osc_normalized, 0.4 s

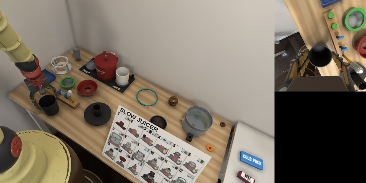R 361 217 96, -1 -1 -100, 87 -49 0, 83. Base. Camera 8 -369 904, 61 17 -78, 37 -92 9

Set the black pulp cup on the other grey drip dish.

[0.124, -0.007, 0.443, 0.004, -0.006, -0.006, -0.11, 0.000, 0.000, 0.000]
